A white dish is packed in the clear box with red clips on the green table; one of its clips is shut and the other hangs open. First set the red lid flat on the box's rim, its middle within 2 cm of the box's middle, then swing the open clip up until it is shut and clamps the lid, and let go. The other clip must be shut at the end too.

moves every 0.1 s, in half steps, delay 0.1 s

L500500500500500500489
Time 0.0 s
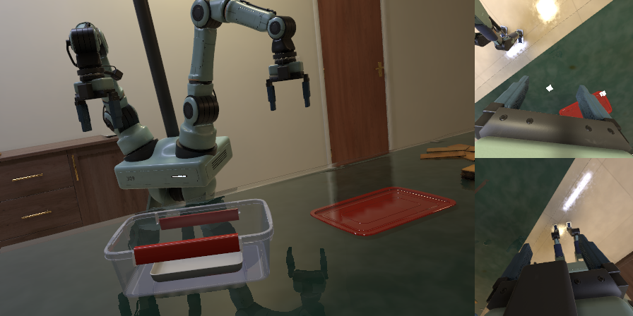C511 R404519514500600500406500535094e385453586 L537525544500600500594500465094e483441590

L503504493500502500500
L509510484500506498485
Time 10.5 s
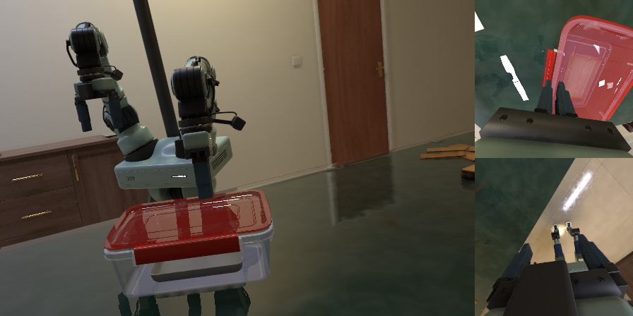C511 R404519514500600500406500535094e385453586 L476556442500599486501486401012e473497525

L495508497
L497506495
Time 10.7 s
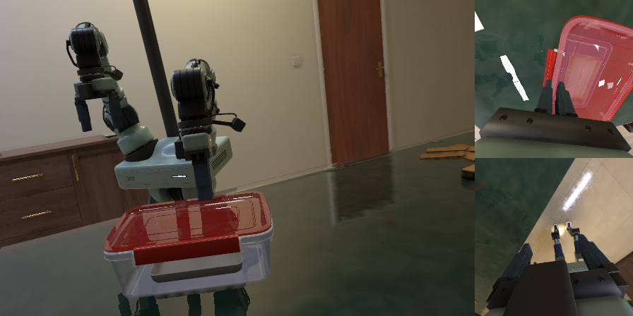C511 R404519514500600500406500535094e385453586 L475557441500599485501485401012e472498525

L499508494
L501508494
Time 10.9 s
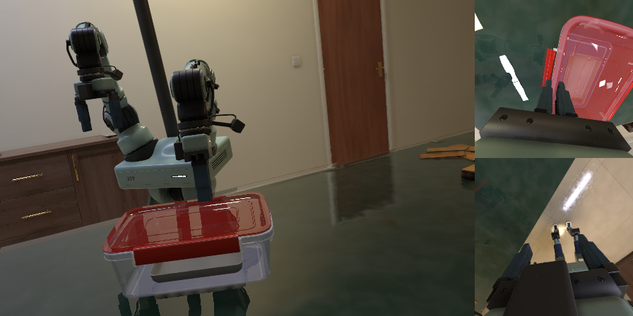C511 R404519514500600500406500535094e385453586 L475557441500599485501485401012e472499524

L500508492498500500500
L501508494496500501500
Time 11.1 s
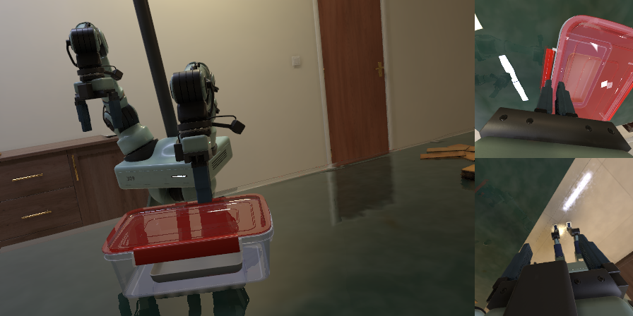C511 R404519514500600500406500535094e385453586 L475558440500599485501485401012e472501524

L500508498494500501500
L500506500494500501500
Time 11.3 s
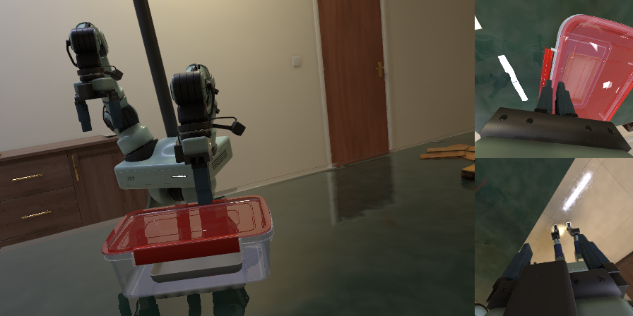C511 R404519514500600500406500535094e385453586 L475558440500599484501484401012e472500524

L500506502494500499520
hold
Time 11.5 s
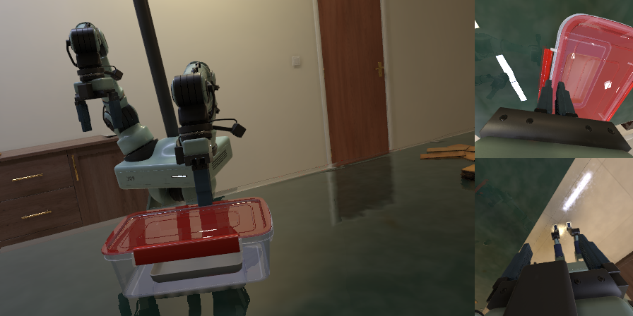C511 R404519514500600500406500535094e385453586 L475559440500598482501482402012e473497525

hold
hold
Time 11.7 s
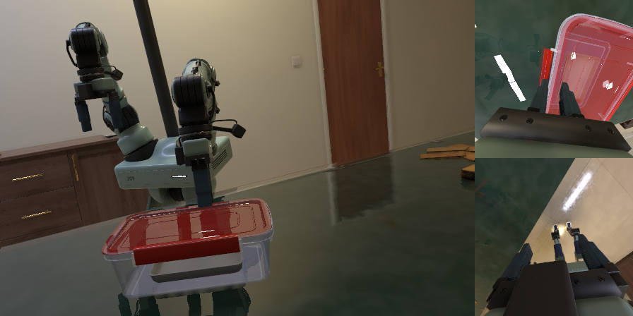C511 R404519514500600500406500535094e385453586 L475559440501598481501481402032e473495526

hold
hold
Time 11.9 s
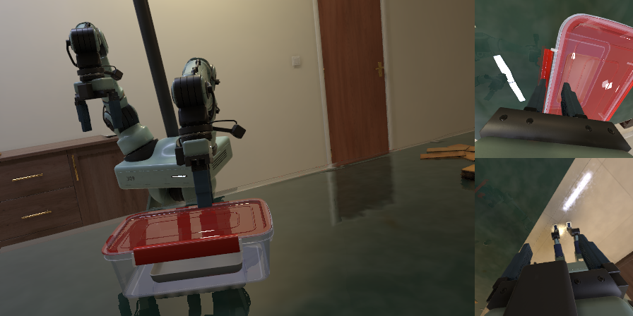C511 R404519514500600500406500535094e385453586 L475559440501598481501481402032e473495526

L500490500496500501515
L500480500490500500529
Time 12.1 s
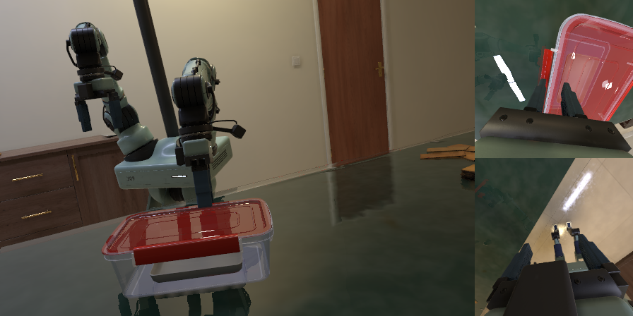C511 R404519514500600500406500535094e385453586 L475559440501598481501481402045e474494526

L498476502480500500500
L495482507469500500515
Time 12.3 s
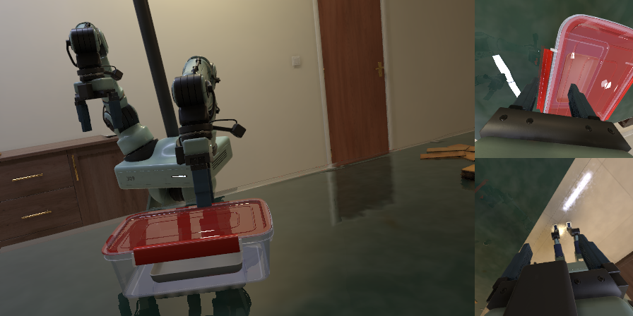C511 R404519514500600500406500535094e385453586 L475558440500598478501478403061e475489528

L495496513459500500500
L492508518455500499515
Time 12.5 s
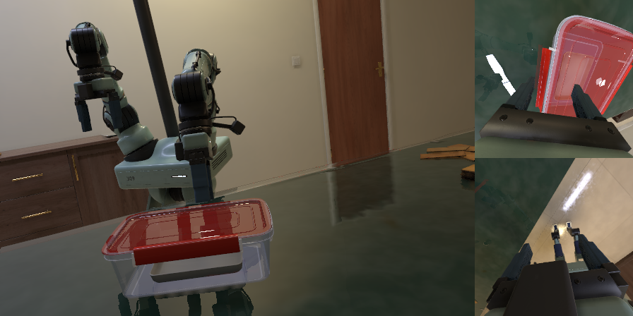C511 R404519514500600500406500535094e385453586 L475556440501595469501469405076e476481532

L490518521451500498500
L488520521451500498503
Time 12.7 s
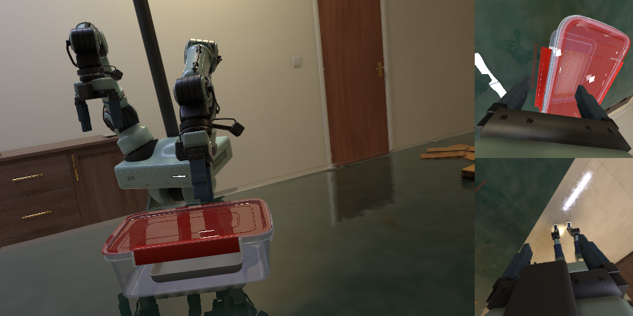C511 R404519514500600500406500535094e385453586 L474557441501590457501457410091e477474537

L488520521451500500500
L488518519451502502500
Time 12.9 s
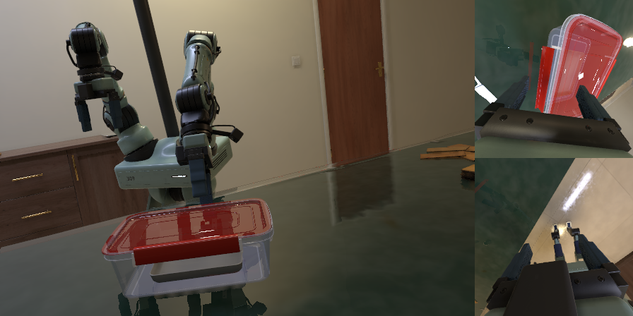C511 R404519514500600500406500535094e385453586 L474559443502583445501445417094e475469540

L486514513451502502500
L489508506451502500500
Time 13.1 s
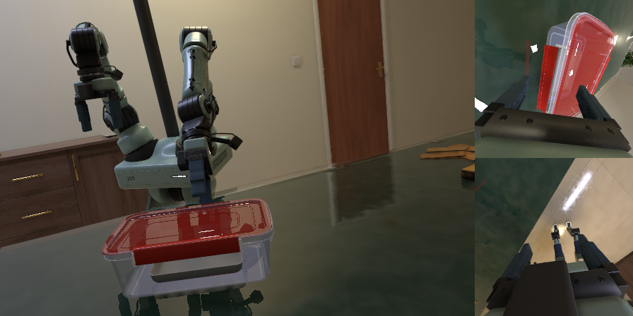C511 R404519514500600500406500535094e385453586 L473560445501575434501434425094e470467540

L490502502449500499500
L494498499449500499500e431528482
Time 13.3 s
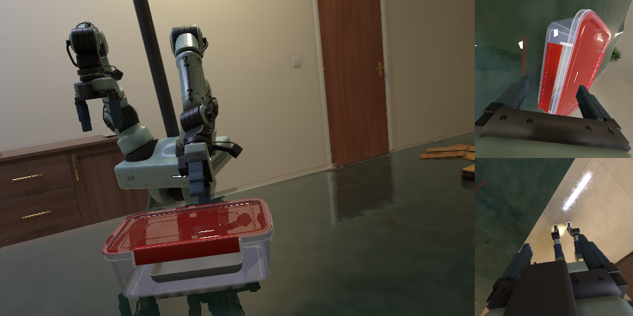C511 R404519514500600500406500535094e385453586 L471561445500566425501425434094e462468540

L494500499449500499500
L496500501451500498500
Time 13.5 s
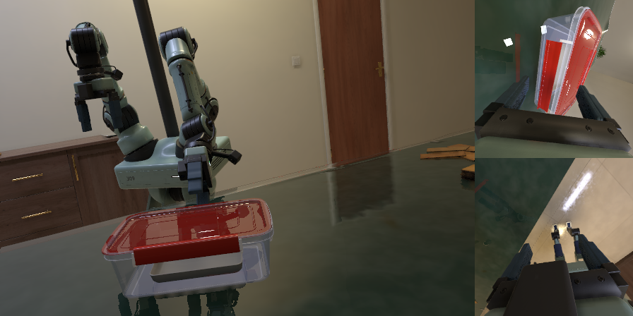C511 R404519514500600500406500535094e385453586 L471561445500554416501416446094e457471538

L496500501457498499500
L497500503467498499500
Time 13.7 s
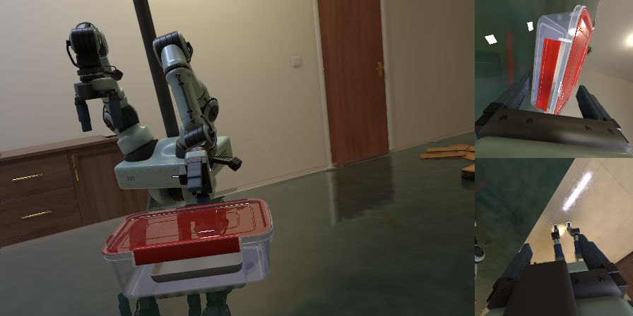C511 R404519514500600500406500535094e385453586 L470561445500542409500409458094e454475536

L497500503479500498500
L498500500
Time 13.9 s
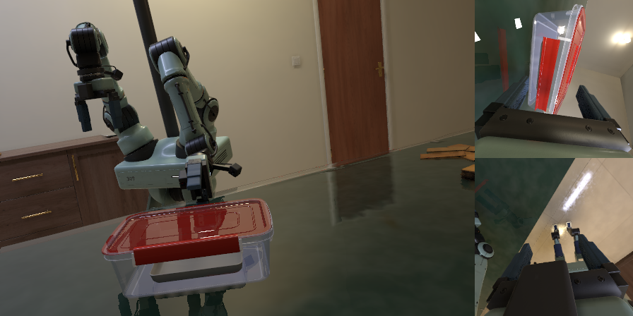C511 R404519514500600500406500535094e385453586 L470561446501534406500406466094e452477534

hold
hold
